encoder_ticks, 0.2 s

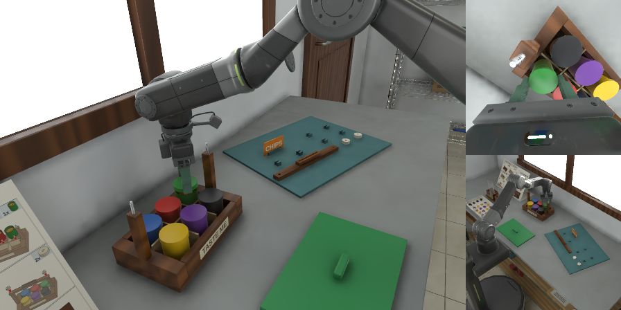R joints -14 71 39 0 71 -36, 768 106 108, -1 0 -100, -76 65 1, 58. Torso joints 531. Base. Camera 299 574 526, 50 -72 -48, -84 -54 -5
1893,2852,2491,2051,2851,1637,58,531,0,0,2048

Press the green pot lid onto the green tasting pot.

1889,2862,2474,2039,2872,1645,48,531,0,0,2048
